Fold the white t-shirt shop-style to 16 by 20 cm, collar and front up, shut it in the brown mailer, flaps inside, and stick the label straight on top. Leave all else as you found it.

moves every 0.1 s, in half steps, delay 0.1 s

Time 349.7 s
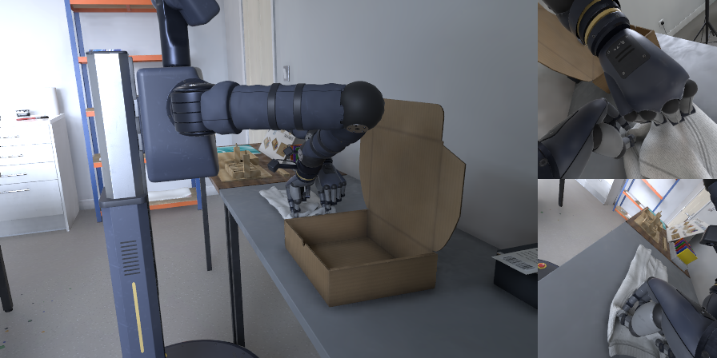C515 R516601539500600500472500596000t515536624i516557625m506544570r490540564l479539557e542517448 L539601546500600500472500596000t515465624i516442625m507458571r490460563l479461557e493527632

Rt500494501i499506501m500500502r500500502 Lt500507501i499494501m500499503r500500502l500500502
Rt500494500i499506500r500500501 Li499495500r500500502l500500501
Rm500500502 Lm500500501r500500501
Ri500502500m500500502 Lt500501500
Rt501497500i500504500 Lt500503500i500497500
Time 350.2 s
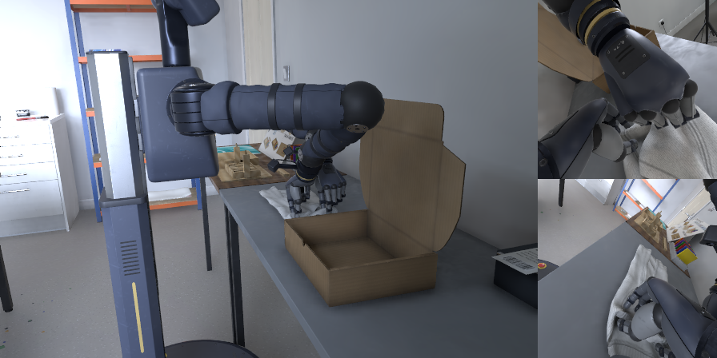C515 R516601539500600500472500596010t515529624i515564625m506544573r490540566l479539559e542517448 L539601546500600500472500596010t515471625i515436625m507457574r490460566l479461559e493527632

Rt501495500i500506500 Lt500505500i500494500
Rt500495500
Lt500503500
Rt500499500
hold
Rt500498500i500501500 Lt500502500i499498500
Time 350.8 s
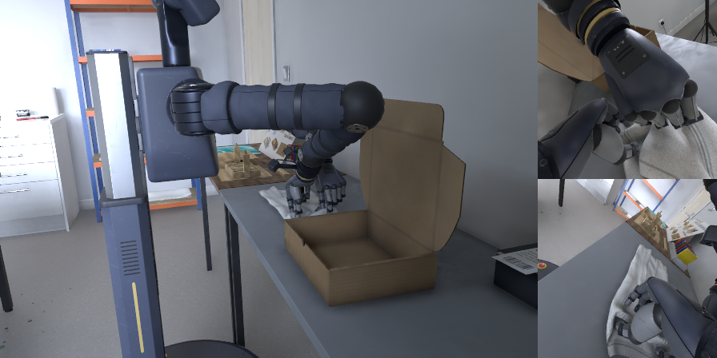C515 R516601540500600500472500596019t515523624i515570625m506544574r490540566l479539559e542517448 L539601546500600500472500596018t515477624i515430625m507457574r490460566l479461559e493527632

R500498500 L500498500
R500494500 L500494500i500499500
R500488500 L500488500
R500482500 L500482500
R500472500 L500472500
R500460500 L499460502e501470503
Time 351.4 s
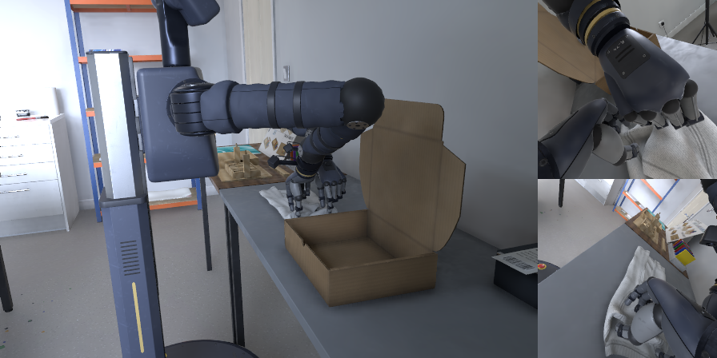C515 R516597540500600500472500596020t515522624i515571625m506544574r490540566l479539559e542514447 L539597546500600500472500596020t515478624i515429625m507457574r490460566l479461559e493525632

R498454499 L499454502e500466504
R498452499e494464494 L498452499
R500462500 L501460498
R500474500 L500474500
L500490500
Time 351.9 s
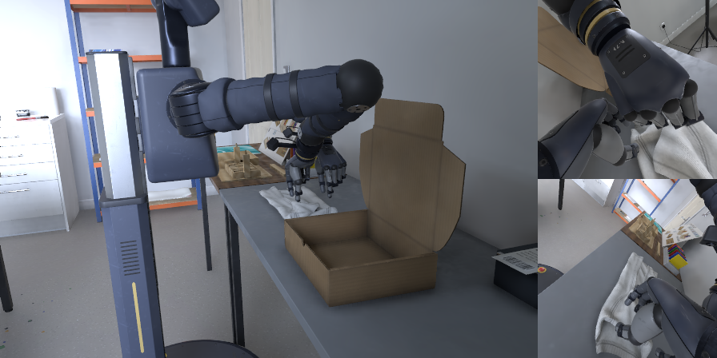C515 R516586539500600500472500596020t515522624i515571625m506544574r490540566l479539559e541507445 L539586546500600500472500596020t515478624i515429625m507457574r490460566l479461559e492517633

R500496500 L500496500
hold
hold
R493500522 L496500521
R488500545t500501500 L491500544
R481500566 L484500566
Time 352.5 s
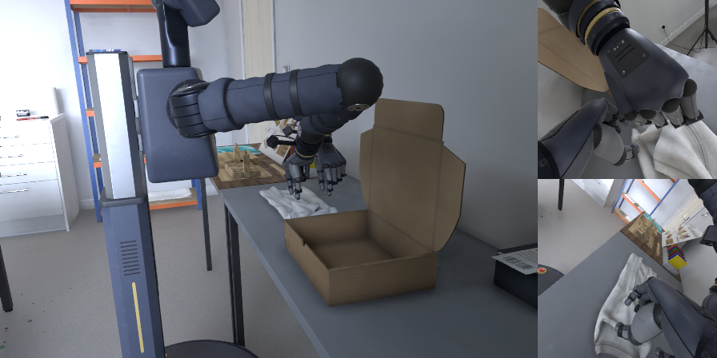C515 R515585542500600500472500596020t515522624i515571625m506544574r490540566l479539559e542507451 L539585549500600501472499596020t515478624i515429625m507457574r490460566l479461559e489518637

R475500581e517500589 L482498581
R474498585e512500593 L480498584
R474498585e506506591 L480500584t500499500i500501500
R474498585e501508588 L480500584
R475498584e496506585 L481498585
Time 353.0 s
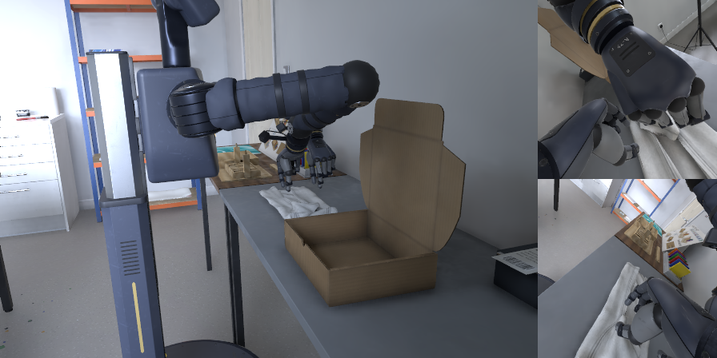C515 R508585565500600499472501596020t515523624i515571625m506544574r490540566l479539559e545508476 L534585571500600500471500596020t515477624i515429625m507457574r490460566l479461559e473519650

R475498584e489510588 L481500585
R474498585i500501500e486512581 L481498585
R474498585t500505499i500496499e480508580 L480498584
R475498584t500501500i500499500e477514578 L480500584
R476496587501498498500t500506499i500495499e477540570 L482498584
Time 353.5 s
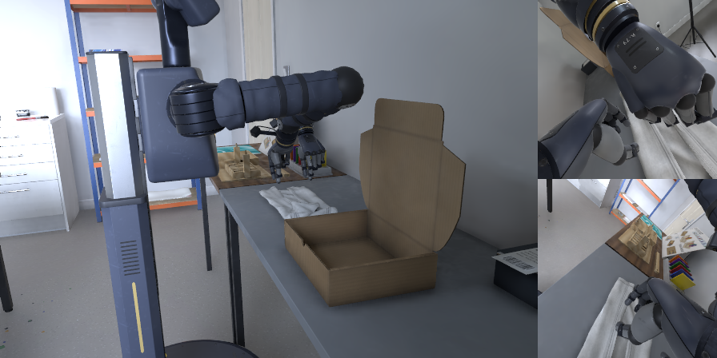C515 R502585589500600499472501596016t515525624i515569625m506544574r490540566l479539559e540511500 L528585595500600500472500596019t515477624i515430625m507457574r490460566l479461559e456520657

R476500582t501512498i501489498m500500497r500500497l500501498e476568560 L482500581e474498507
R480500565503500499500t500498501i500501501m500500501r500500501l500501500e477566547 L483500568e464504508
R488498549r500500501l500500501e480546535 L488498549500500500500e473506504
R493498526m500500502e487524520 L493500526
Rt500497500i499502500 L498500506
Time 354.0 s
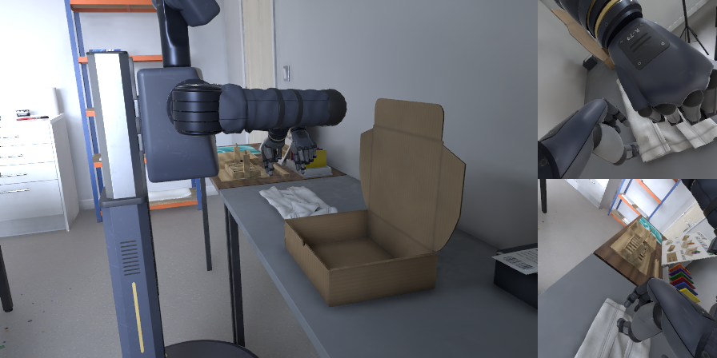C515 R496584607500600500472500596016t515526625i516569626m506544574r490540566l478539559e535525512 L524585613500600500472500596019t515477624i515430625m507457574r490460566l479461559e447521660

hold
R501500498
R500504500 L500502500500502500500
R499518502e497524501 L500516500500504500500
R500532504e494548498 L500532500500504500500
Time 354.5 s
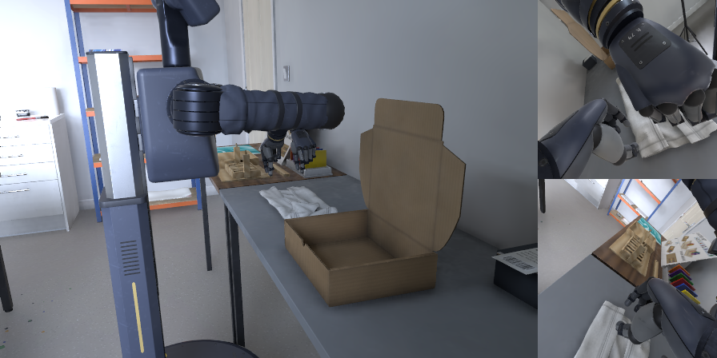C515 R496585608500600500472500596018t515524624i515570625m506544574r490540566l478539560e535527512 L524585613500600500473500596019t515477624i515430625m507457574r490460566l479461559e448521660

R500538504e490556501 L500538500500506500500
R500538504e487554501 L500538500500506500500
R498538503e486558496 L500538500500506500500
R500538504500502500500e483556496 L500538500500506500500
R500540504e482552498 L500538500500506500500
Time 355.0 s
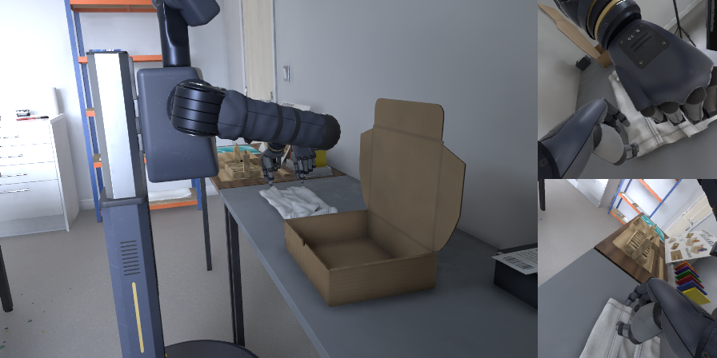C515 R496596609500600500472500596018t515524624i515570625m506544574r490540566l478539560e531543511 L524596614500600500478500598019t515477624i515430625m507457574r490460566l479461559e451525659

R500536504e482548498 L500536500
R499522502e488530497 L500522500500502500500
hold
hold
hold
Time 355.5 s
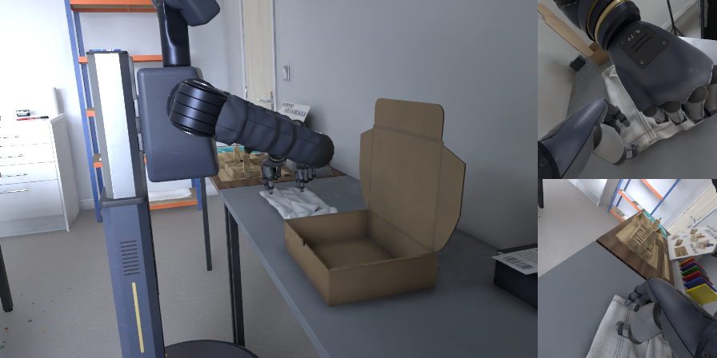C515 R496602610500600500472500596018t515524624i515570625m506544574r490540566l478539560e528549511 L524602614500600500481500598019t515477624i515430625m507457574r490460566l479461559e452527658

hold
R500504500 L500502500
R500506500 L498506499
R500508500 L498508499
Rt500499500i500501500 L500508500
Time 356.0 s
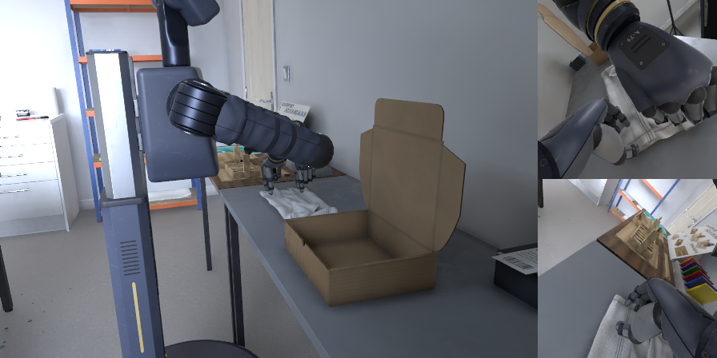C515 R496603610500600500472500596018t515524624i515569625m506544574r490540566l478539560e528550511 L524603613500600500481500598019t515477624i515430625m507457574r490460566l479461559e452527658

R500506500 L500510500
L500510500
hold
R501508498 Lt501499500i499500500
Ri500502500
Rt501500500i500501500
Rt501508499i501493499m500500499r500500499l501500499 Lt501491498i501509498m500500499r500500499l500500499
Rt501516496i502484496m500500497r500500497l501500497 Lt502482496i503517496m500500497r500500497l501500498
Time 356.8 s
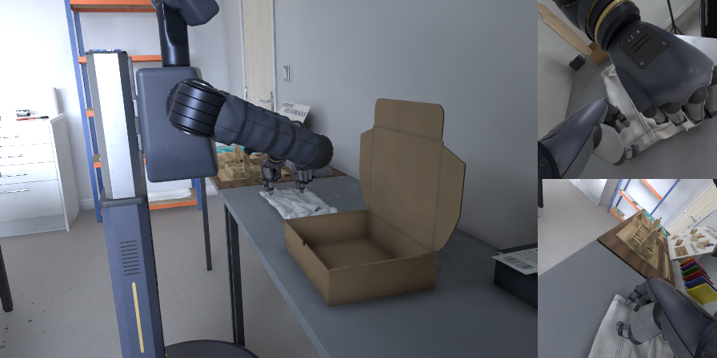C515 R496603610500600500472500596018t515524624i515570625m506544574r490540566l478539560e528550511 L524603613500600500480500598018t515477624i515431625m507457574r490460566l479461559e453527658

R500508500t502524492i503476492 Lt502477493i503521493m500500497l501500497
Rt502519494i503482494m500500497r500500497l501500497 Lt502482494i503516494m500500497r500500497
R500504500t501509498i501493498m500500497r500500497 Lt501491498i501508498m500500497r500500497l501500497
Rt500504500i500497500m500500497r500500497l500500498 L500506500t500496500i500503500m500500497r500500497
R500506500t500502500i500499500m500500497r500500497l500500498 L500508500t499499501i499501501m500500497r500500497l500499498
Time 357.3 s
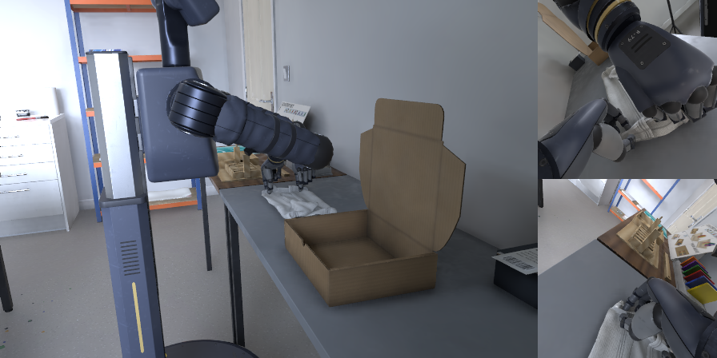C515 R496603609500600500472500596000t516538622i517556622m507544570r490540561l479539556e528550511 L524603613500600500481500598000t516463622i517444622m507457569r490460561l479461555e453528658

Rt500500501i500500501m500500497r500500497l500500498 Lt499500501i499500501m500500497r500499497l500500498
Rt500499501i499501501m500500497r500501498l500501498 Lt500501501i500499501m500500497l500499498
Rt500498501i499502501l500501499 Li500499501l500499499
Rt500496501i499503501m500500501r500501501l500500501 Lt499503501i499497501m500500501r500500501l500500501
Rt500493502i499506502m500498504r500500502 Lt499506501i499494501m500500505r500502503l500501503
